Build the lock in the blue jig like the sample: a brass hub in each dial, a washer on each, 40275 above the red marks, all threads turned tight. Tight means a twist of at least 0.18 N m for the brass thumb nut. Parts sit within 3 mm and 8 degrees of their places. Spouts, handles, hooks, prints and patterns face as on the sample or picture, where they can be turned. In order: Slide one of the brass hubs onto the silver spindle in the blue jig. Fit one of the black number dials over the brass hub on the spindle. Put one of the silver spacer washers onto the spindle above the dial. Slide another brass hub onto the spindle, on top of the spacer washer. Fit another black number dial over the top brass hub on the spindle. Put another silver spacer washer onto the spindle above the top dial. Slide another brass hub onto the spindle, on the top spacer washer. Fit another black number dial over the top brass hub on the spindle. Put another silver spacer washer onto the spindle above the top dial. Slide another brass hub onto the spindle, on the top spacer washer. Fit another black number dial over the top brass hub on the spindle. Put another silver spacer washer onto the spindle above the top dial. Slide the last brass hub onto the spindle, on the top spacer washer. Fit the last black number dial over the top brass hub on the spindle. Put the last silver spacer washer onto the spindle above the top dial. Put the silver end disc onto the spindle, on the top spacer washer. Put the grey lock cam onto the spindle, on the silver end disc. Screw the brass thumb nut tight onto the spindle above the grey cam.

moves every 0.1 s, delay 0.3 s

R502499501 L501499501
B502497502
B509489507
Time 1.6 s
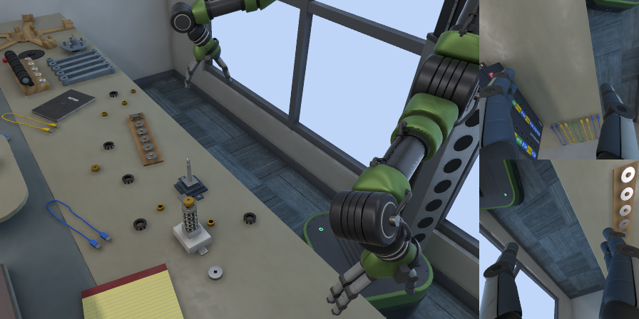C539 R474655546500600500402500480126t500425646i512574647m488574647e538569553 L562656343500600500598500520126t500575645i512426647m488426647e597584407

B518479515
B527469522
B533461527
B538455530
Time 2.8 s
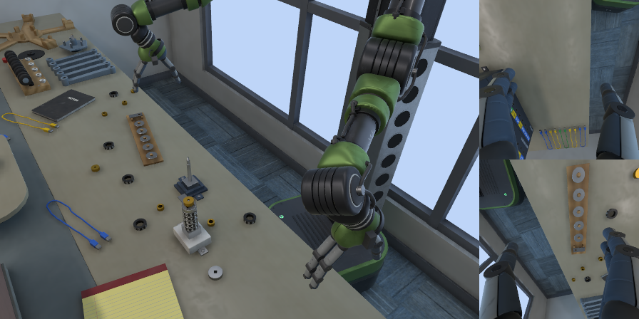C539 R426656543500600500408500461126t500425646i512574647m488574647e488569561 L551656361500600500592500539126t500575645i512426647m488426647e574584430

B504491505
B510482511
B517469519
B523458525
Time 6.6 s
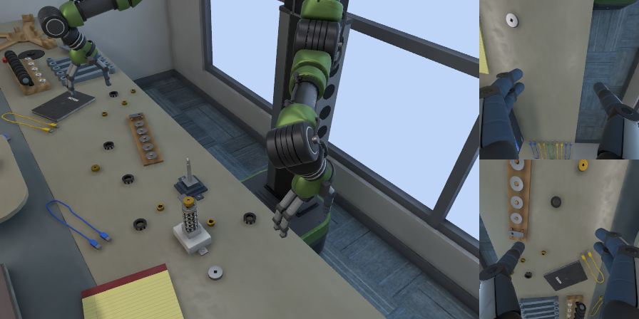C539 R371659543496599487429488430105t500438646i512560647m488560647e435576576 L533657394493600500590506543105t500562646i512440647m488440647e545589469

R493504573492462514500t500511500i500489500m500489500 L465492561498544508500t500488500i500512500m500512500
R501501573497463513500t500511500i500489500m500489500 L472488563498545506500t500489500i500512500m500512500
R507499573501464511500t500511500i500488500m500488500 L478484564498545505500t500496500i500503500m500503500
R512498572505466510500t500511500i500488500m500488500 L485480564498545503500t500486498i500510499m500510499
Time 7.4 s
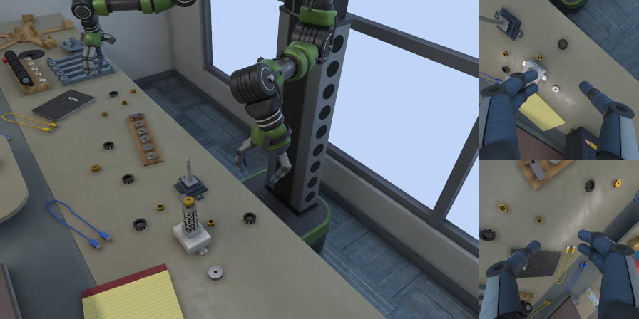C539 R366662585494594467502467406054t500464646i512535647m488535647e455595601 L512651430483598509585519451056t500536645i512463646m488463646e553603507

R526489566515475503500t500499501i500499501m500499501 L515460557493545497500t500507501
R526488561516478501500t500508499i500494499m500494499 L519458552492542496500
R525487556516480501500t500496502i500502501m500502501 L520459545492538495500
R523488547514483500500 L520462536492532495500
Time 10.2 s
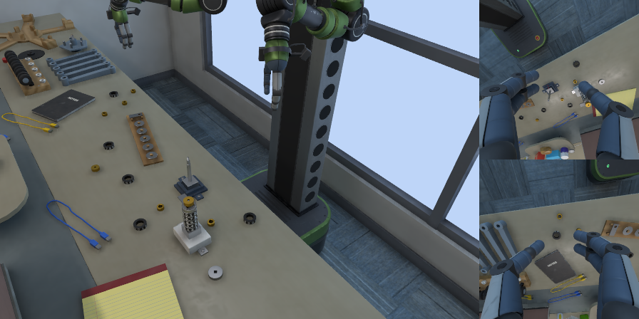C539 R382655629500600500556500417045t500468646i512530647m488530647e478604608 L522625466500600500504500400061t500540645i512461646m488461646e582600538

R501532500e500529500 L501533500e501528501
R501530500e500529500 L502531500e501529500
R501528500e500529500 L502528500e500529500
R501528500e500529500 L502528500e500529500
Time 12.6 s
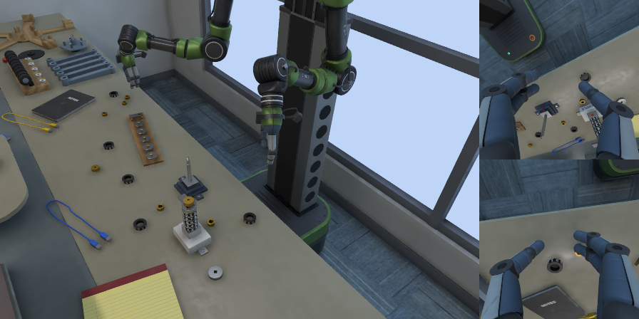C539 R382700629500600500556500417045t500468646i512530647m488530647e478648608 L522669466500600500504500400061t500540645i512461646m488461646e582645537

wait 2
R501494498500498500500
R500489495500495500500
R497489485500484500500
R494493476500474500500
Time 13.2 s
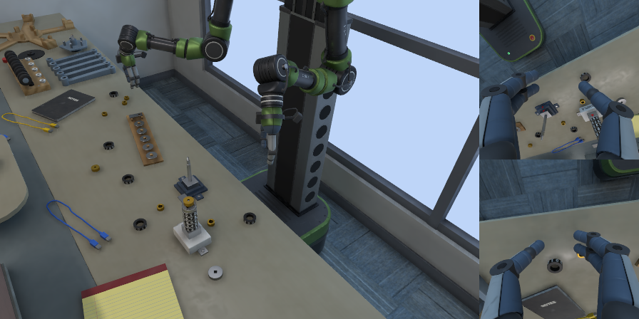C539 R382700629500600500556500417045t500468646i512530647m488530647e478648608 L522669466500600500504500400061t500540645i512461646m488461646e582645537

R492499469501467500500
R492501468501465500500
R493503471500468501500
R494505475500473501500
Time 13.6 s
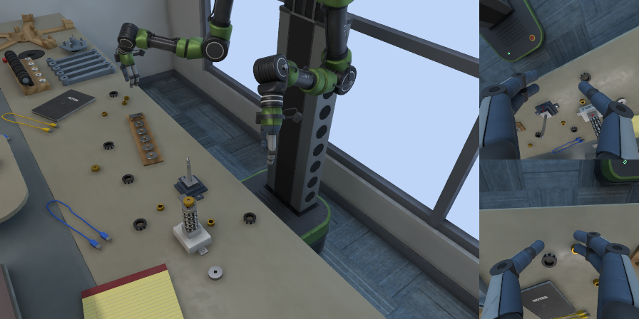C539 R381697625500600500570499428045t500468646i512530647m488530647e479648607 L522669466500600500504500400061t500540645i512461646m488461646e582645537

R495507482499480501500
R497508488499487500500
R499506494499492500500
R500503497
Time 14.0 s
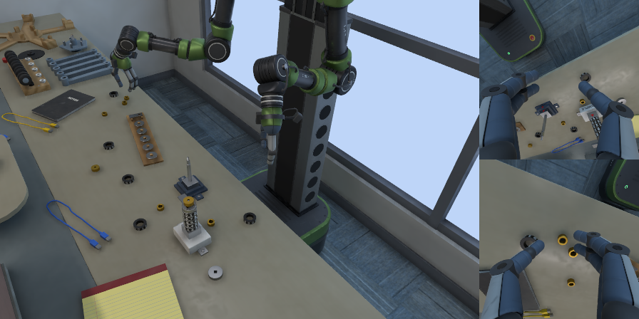C539 R379699616500600501589500455045t500468646i512530647m488530647e480648607 L522669466500600500504500400061t500540645i512461646m488461646e582645537

hold
hold
hold
hold
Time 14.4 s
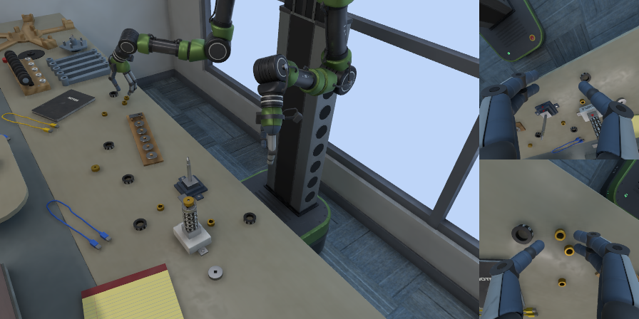C539 R378701613500600500593500464045t500468646i512530647m488530647e480648607 L522669466500600500504500400061t500540645i512461646m488461646e582645537

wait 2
R501506500t500505500i500495500m500495500
R501512500
R501517500t500505500i500495500m500495500
R501518501t500505500i500495500m500495500
R501516501t500505500i500495500m500495500
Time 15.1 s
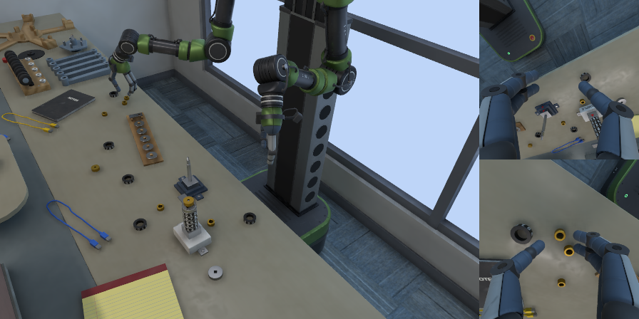C539 R378702613500600500593500464039t500471646i512527647m488527647e481649607 L522669466500600500504500400061t500540645i512461646m488461646e582645537

R501512501t500505500i500495500m500495500
R501507500t500505500i500495500m500495500
Rt500505500i500495500m500495500
R501501500t500505500i500495500m500495500
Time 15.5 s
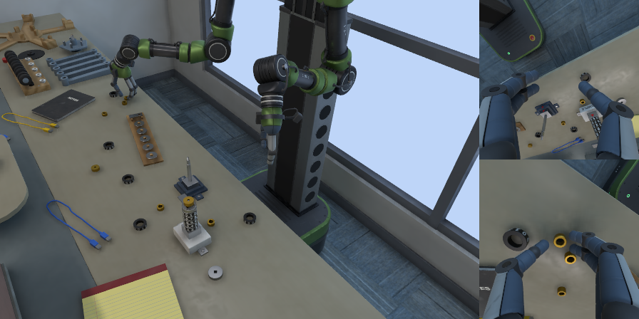C539 R378708613500600500593500464028t500477646i512522647m488522647e481648607 L522669466500600500504500400061t500540645i512461646m488461646e582645537

Rt500505500i500495500m500495500
Rt500505500i500495500m500495500
Rt500505500i500495500m500495500
Rt500502499i500499499m500499499
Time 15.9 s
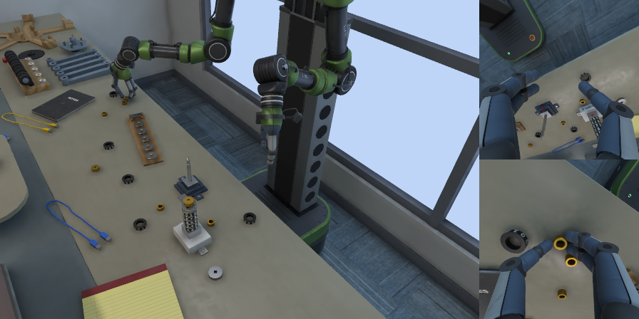C539 R378708613500600500593500464017t500482646i512516647m488516647e481648607 L522669466500600500504500400061t500540645i512461646m488461646e582645537

Rt500505497i500497498m500497498
R501499500t500508496i500494497m500495497
R501490500t500509497i500493498m500494498
R502479498i500493498
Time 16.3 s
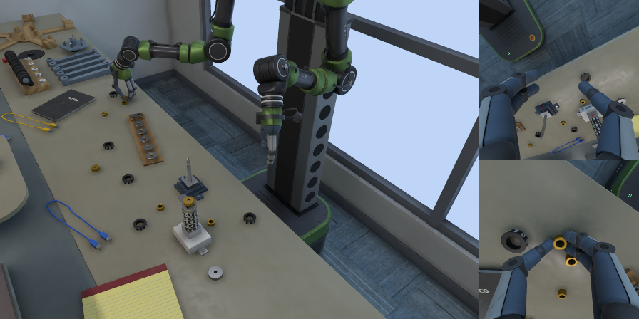C539 R378708613500600500593500464014t500484645i512515647m488515647e481648607 L522669466500600500504500400061t500540645i512461646m488461646e582645538

R507465490500499501500
R513457477500497501500m500494498
R524461460500494500500
R532470445500491500500
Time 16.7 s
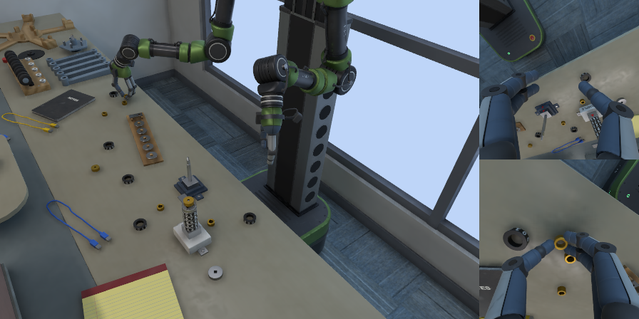C539 R378704613500600500593500464012t500485645i512515647m488514646e481649607 L522669466500600500504500400061t500540645i512461646m488461646e582645537

R538479435500489499500
R541484431500487500500
R542485429500486500500
R542486429499484500500
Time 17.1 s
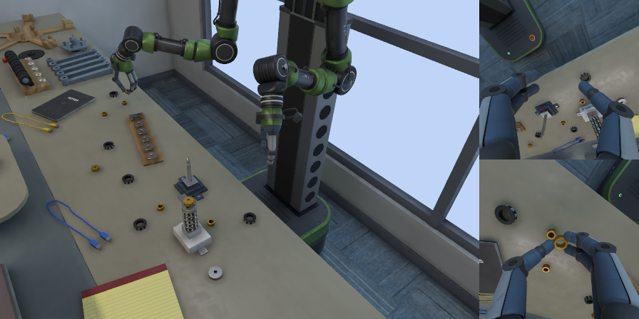C539 R387693598499600500596501472012t500485645i512515647m488514646e488649606 L522669466500600500504500400061t500540645i512461646m488461646e582645537

R542486429499484499500
R542486429499483499500 L501500501
R541485428499483499500
R542486428499482499500
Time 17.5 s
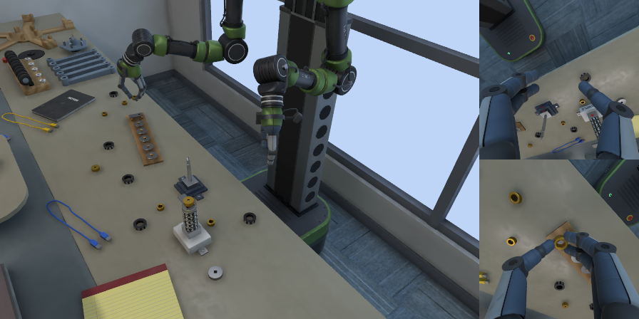C539 R400689576499600501599501488012t500485645i512515647m488514646e495650607 L522669466500600500504500400061t500540645i512461646m488461646e582645537

R542486428499482499500
R542486428500482500500
R542485428499483500500
R541485428499483500500
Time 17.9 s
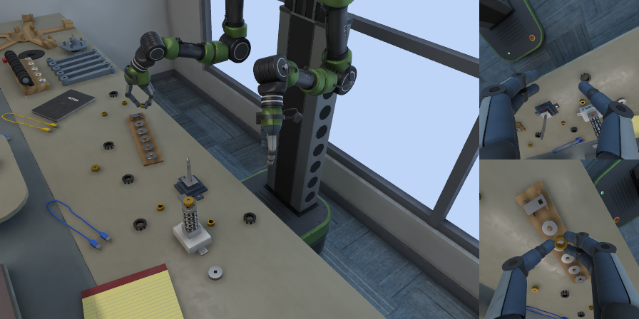C539 R413684554500600501600500506012t500485645i512515647m488514646e496649608 L522669466500600500504500400061t500540645i512461646m488461646e582645538

R541486428499484499500
R541487428499484499500
R542488428500486499500
R542488428500487499500
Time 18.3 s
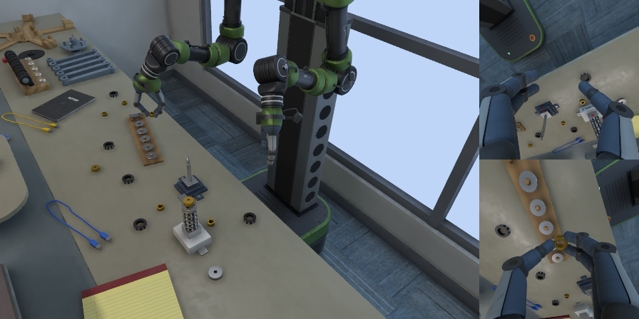C539 R426680531499600501597501524012t500485645i512515647m488514646e492649603 L523670466500600500504500400061t500540645i512461646m488461646e582645538

R542489428500488500500
R542490428499489499500
R542491428499490500500
R541492430499491500500
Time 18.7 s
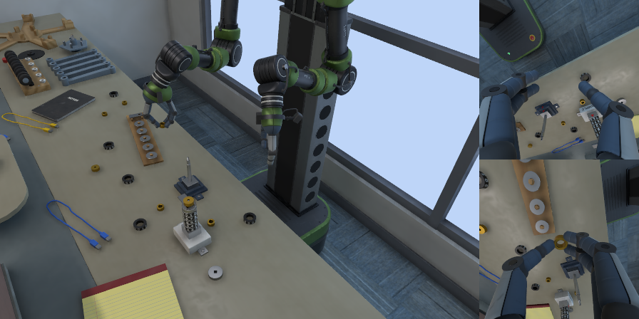C539 R439676509499600501592500539012t500485645i512515647m488514646e488648591 L523670466500600500504500400061t500540645i512461646m488461646e582645538

R539494435499492500500
R535495442499493499500
R530497451499495499500
R524497460
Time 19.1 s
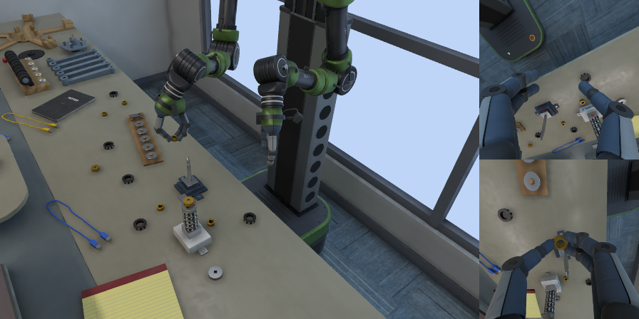C539 R453674487499600501588500548012t500485645i512515647m488514646e487644575 L523670466500600500504500400061t500540645i512461646m488461646e582645538

R518498470499498500500
R513498479t500506498i500492497
R508499488
hold
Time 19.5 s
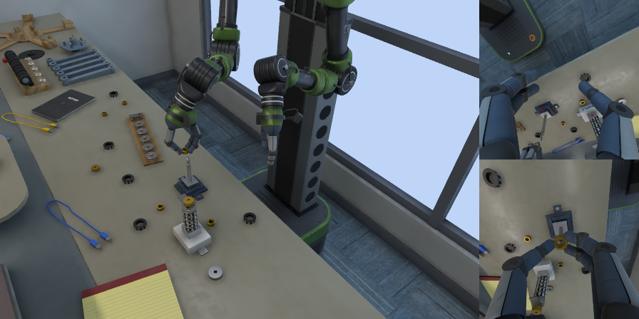C539 R461674473500600501586500552012t500485645i512515647m488514646e488639564 L523670466500600500504500400061t500540645i512461646m488461646e582645538

hold
hold
hold
hold
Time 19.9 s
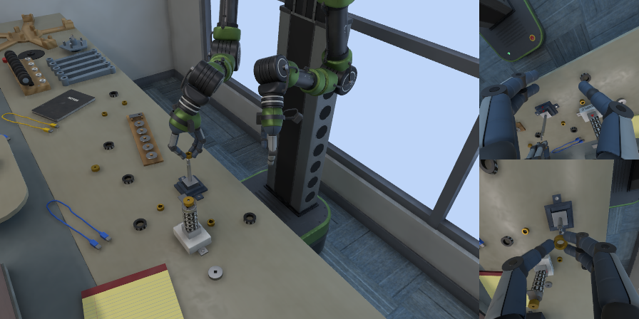C539 R463674469500600500585500552012t500485645i512515646m488514646e489638562 L523670466500600500504500400061t500540645i512461646m488461646e582645538

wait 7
R499499502
hold
hold
R500499502
hold
hold
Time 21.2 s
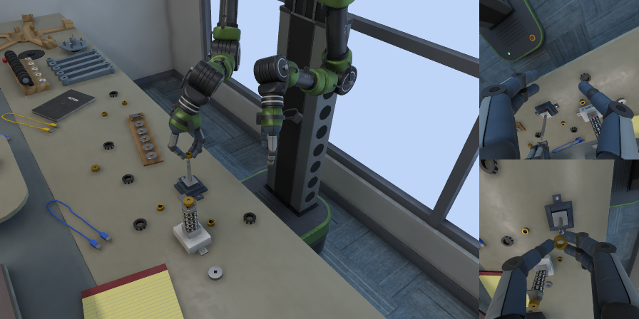C539 R463674469500600500585500552012t500485645i512515646m488514646e489638562 L523670466500600500504500400061t500540645i512461646m488461646e582645538

R499499504501499500500
R498499507
R497500508502500499500
R497502508502500499500
R498506506
R499510504
R500514503
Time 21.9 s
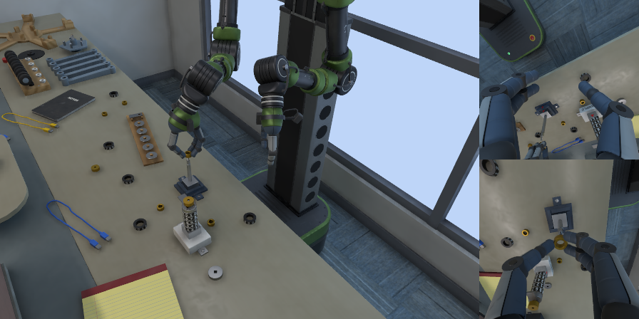C539 R462674471500600502585499553012t500485645i512515646m488514646e488638563 L523670466500600500504500400061t500540645i512461646m488461646e582645538

R500517502
R500520501
R500522501
R500528501
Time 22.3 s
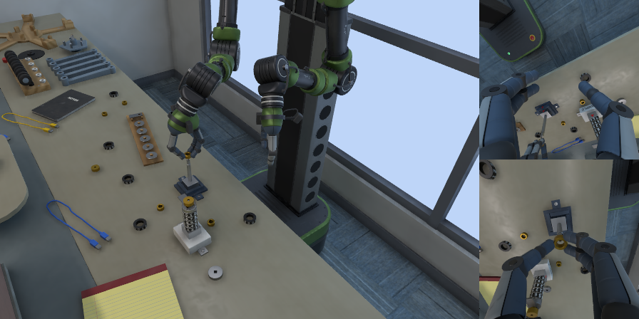C539 R462677472501600503585498553012t500485645i512515646m488514646e488639564 L523670466500600500504500400061t500540645i512461646m488461646e582645538

R500533501
R501539502
R501542502
R501536502
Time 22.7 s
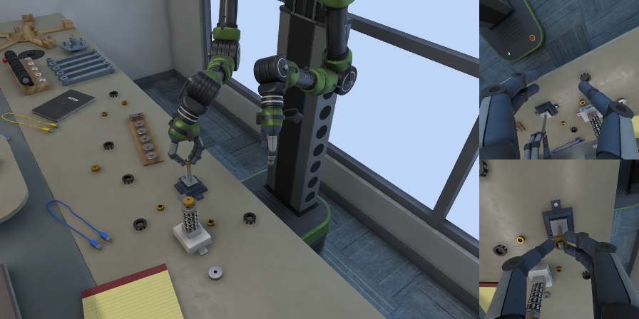C539 R462685472501600503585498553012t500485645i512515646m488514646e489639565 L523670466500600500504500400061t500540645i512461646m488461646e582645538

R500527501
R500515501
hold
hold
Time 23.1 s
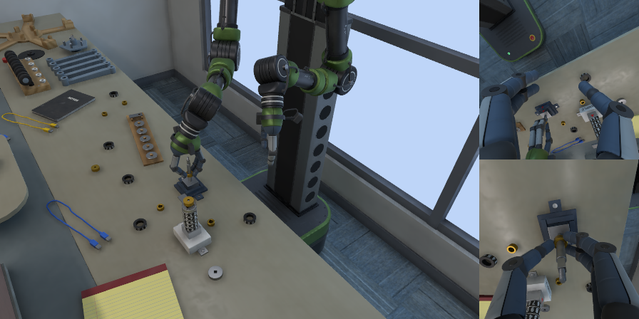C539 R462697472501600503585498553012t500485645i512515646m488514646e489640565 L523670466500600500504500400061t500540645i512461646m488461646e582645538

hold
Rm500495499
Rt500497502i500501501m500504502
Rt500480506i500520506m500519505
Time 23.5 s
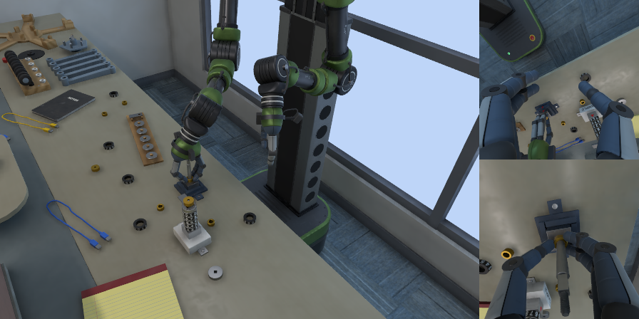C539 R462700472501600503585498553012t500485645i512515646m488514646e489640565 L523670466500600500504500400061t500540645i512461646m488461646e582645538

Rt500461506i500537505m500543504
Rt500453502i500551500m500550501
Rt500461496i500535498
Rt500474494i500526495m500524495
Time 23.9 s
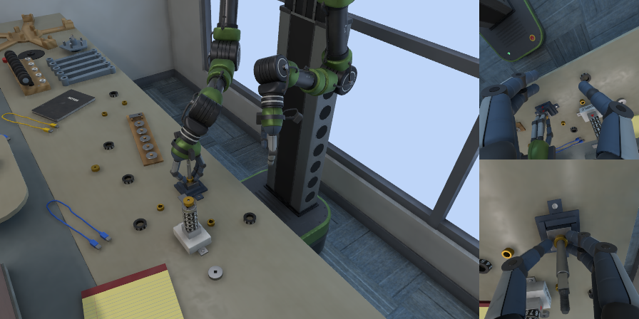C539 R462699472501600502585498553045t500468651i512530652m488529651e489640565 L523670466500600500504500400061t500540645i512461646m488461646e582645538

Rt500486495i500513496m500513496
Ri500509497
R500498501t500502499i500500498m500499498
R500489501t500511499i500490499m500489499
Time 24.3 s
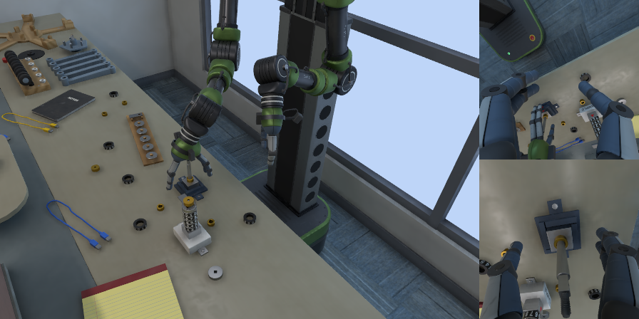C539 R462700472501600503585498553126t500427647i512570648m488571648e489640565 L523670466500600500504500400061t500540645i512461646m488461646e582645538

R500477501t500512500 L500498500
R500462501t500511499i500489499m500489499 L499494497500497500500
R500450502t500511500i500489500m500489500 L496493491500493500500
R497442505500501500500t500512500i500488500m500488500 L489505478500485500500
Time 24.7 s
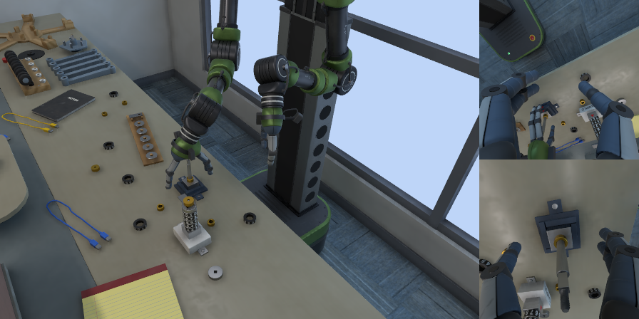C539 R462697472501600503585498553111t500435646i512564647m488564647e489640565 L523670466500600500504500400061t500540645i512461646m488461646e582645538

R492442510500503500500t500512500i500488500m500487500 L482523465500477500500
R477461524500507500500t500512498i500488498m500488497 L478542457500472500500
R463485539500510500500t500510495i500491496m500491496 L477553454500470499500
R453510551500513500500t500505500i500496500m500496500 L479556458499472499500
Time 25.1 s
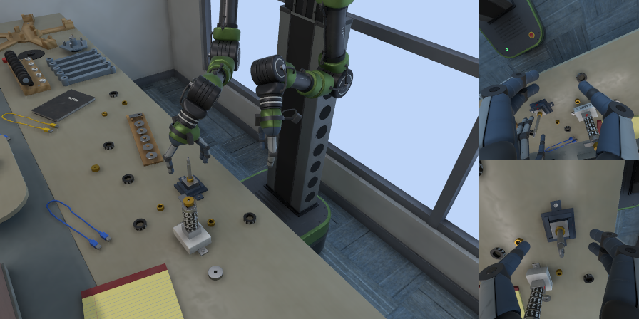C539 R461681473500600502585499552085t500448646i512551647m488550647e488640565 L520671460500600500517500401061t500540645i512461646m488461646e575647532

R450525555499515501500t500503497i500496496m500497496 L481553463499476500500
R449534555499516501500t500502500i500498500m500498500 L485546470499480500500
R451537554499516501500t500506499i500495499m500495499 L489539476499485500500
R454537550499515501500t500501500i500500499m500499500 L493530484499489500500
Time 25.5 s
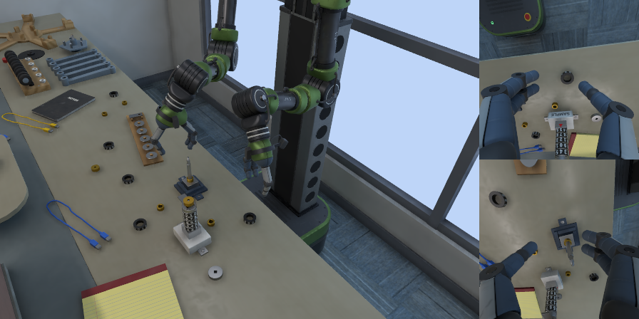C539 R448680485501600502591499541067t500457643i512542644m488542644e485643573 L513688446500600501546501411061t500540645i512461646m488461646e564649522

R459534545499514501500t500502499i500498499m500498499 L496522490
R466530537500512501500t500498500i500501500m500501500 L498513495
R473526530500510500500t500502499i500499500m500499500
R481522522500507500500t500505499i500496500m500497500 L500502500500499500500
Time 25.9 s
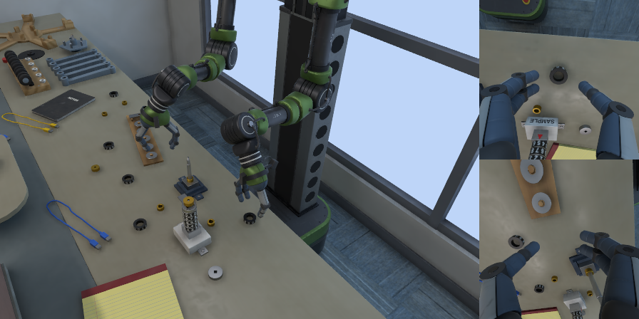C539 R433692501500600500597500525061t500461642i512539643m488538643e484646584 L510699439500600500558500419061t500540645i512461646m488461646e559650517

R488517514t500507498i500495499m500495499
R494511508t500505499
R497505504500501501500t500496500i500503500m500503500 L500499501
Rt500493499i500504499m500505499
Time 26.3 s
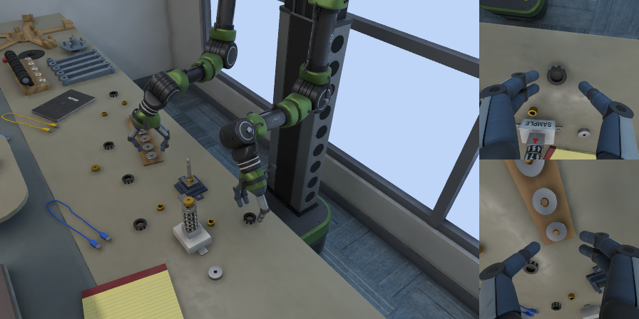C539 R425699508501600500599499516054t500465641i512536643m488536642e484647587 L510701439500600500559500419061t500540645i512461646m488461646e558649516

R500500501
hold
Ri500501499
hold
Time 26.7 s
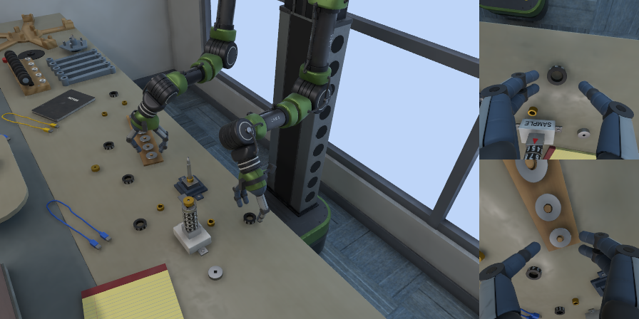C539 R424701509500600500599500515060t500461640i512538642m488539641e484647588 L510701439500600500559500420061t500540645i512461646m488461646e558649516

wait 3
L500499501
hold
hold
R501506500t500505493i500495493m500495493 L499505502t500495500i500505500m500505500
R501512500 L499512502
R501517500t500505493i500496493m500496493 L499517503t500495500
R501519501t500505495i500496495m500496495 L500519502t500495500i500505500m500505500
R501516501t500505496i500496496m500496496 L500516501t500495500i500505500m500505500
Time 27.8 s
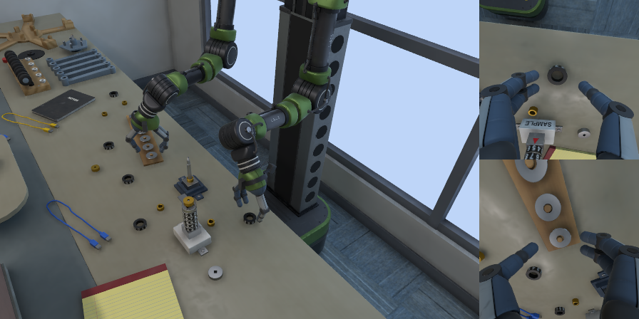C539 R424702509500600500599500516057t500462636i512536637m488536638e484647587 L510701439500600500559500420057t500537646i512463646m488463646e558649516

R501513501t500504498i500496498m500495498 L501512501t500495500
Rt500504499i500496499m500496499 Lt500495500i500505500m500505500
Rt500505500i500495500m500495500 L501503501t500495500i500505500m500505500
Rt500505500i500495500m500495500 Lt500495500
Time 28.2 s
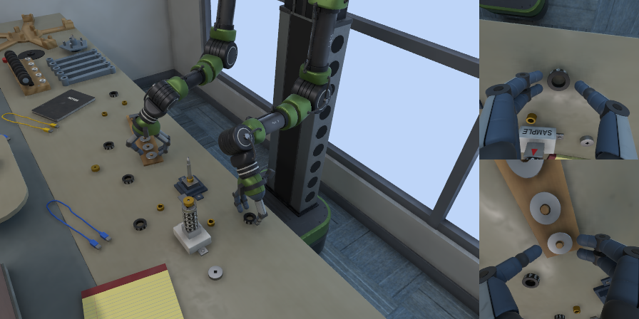C539 R425707509500600500599500516045t500468630i512531631m488531631e484647587 L509707439500600500559500420046t500532646i512469646m488469646e558649516

R500500501t500505500i500495500m500495500 Lt500495500i500504500m500504500
Rt500505500i500495500m500495500 Lt500495500i500504500m500504500
Rt500505500i500495500m500495500 Lt500495500i500504500m500504500
Rt500502500i500495500m500495500 Lt500499500i500500501m500501500
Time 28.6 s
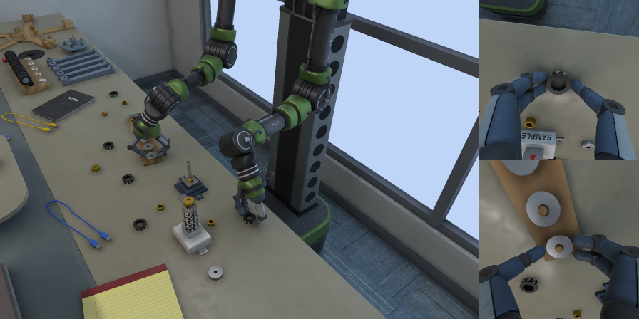C539 R425709509500600500599500515035t500474629i512526630m488526631e484647587 L510708439500600500559500420035t500526646i512474646m488474646e558649516

Rt500501499i500500499m500499499 Lt500496498i500502499m500502499
Rt500503498i500499499m500498499 Lt500493497i500505498m500505498
Lt500491497i500507498m500507498
Rt500504499i500498500m500498499
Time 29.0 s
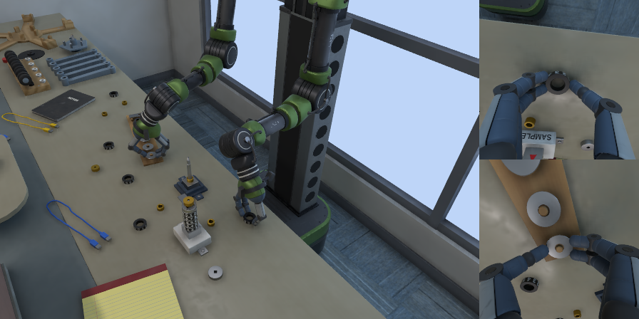C539 R425708509500600500599500515028t500477630i512522631m488522631e484647587 L510708439500600500559500420032t500524646i512475647m488475647e558649516

hold
Rm500497499 L500494501
Ri500498500 L500484501
Rt500502500i500498500 L497470503500502501500
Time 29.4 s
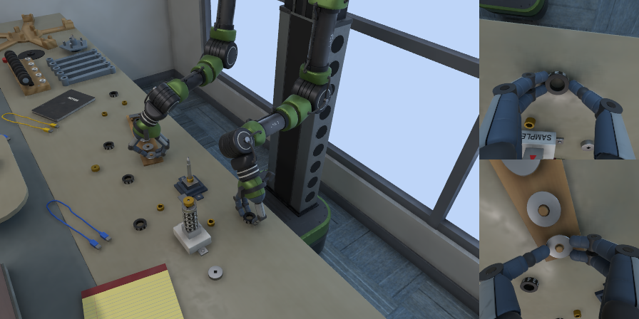C539 R424708509500600500599500515024t500480628i512521630m488521630e484647587 L510708439500600500559500420030t500523645i512475646m488475646e558649516

L493455506500506501500
L484445513500514500500
L473440521500523500500
L463440529500532500500
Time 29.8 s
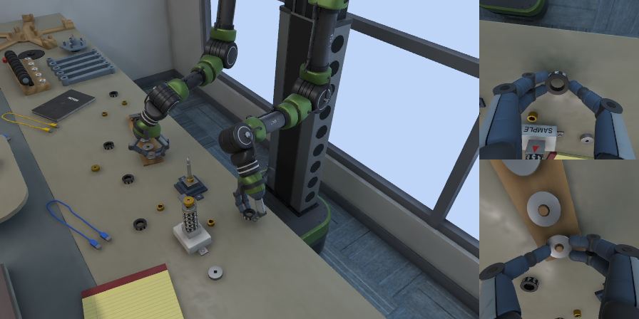C539 R425708509500600500599500515023t500480628i512521630m488521630e484647587 L509701440500600500558500418030t500523645i512475646m488475646e558649516

L457442534500537500500
L452446537500541500500
L449453540500543500500
L445466543500546500500
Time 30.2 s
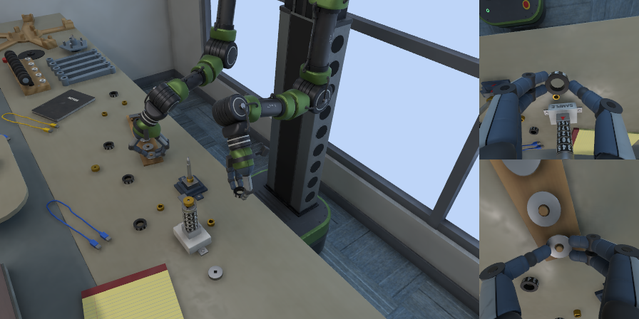C539 R424708509500600500599500515023t500480628i512521630m488521630e484647587 L499683447500600500532500405030t500523645i512475646m488475646e558649516

L442483545500548500500
L442495544500547501500
L445503542500543501500
L452506537501538501500
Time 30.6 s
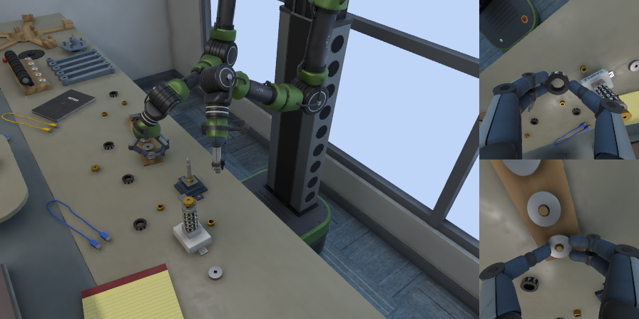C539 R424708509500600500599500515023t500480628i512521630m488521630e484647587 L482671459501600500484500401030t500523645i512475646m488475646e554649514

L459506532501531501500
L468506525501524501500
L477504518500518501500
L485503512500512501500
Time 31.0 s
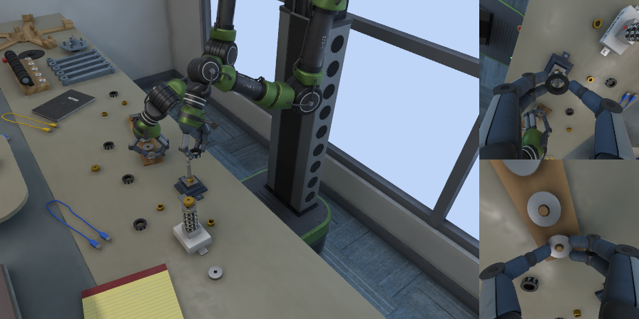C539 R424708509500600500599500515023t500480628i512521630m488521630e484647587 L465672471501600500443500418030t500523645i512475646m488475646e550649514

L492501507
hold
hold
hold
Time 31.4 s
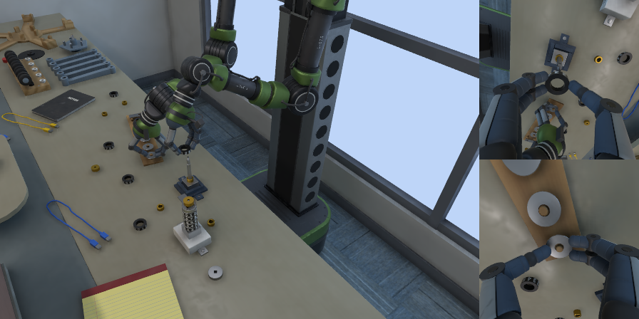C539 R424708509500600500599500516023t500480628i512521630m488521630e484647587 L459673475500600499431500428030t500523645i512475646m488475646e548649514

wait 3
L504500496501500499500
L508501492
L510502489501499498500
L510505490
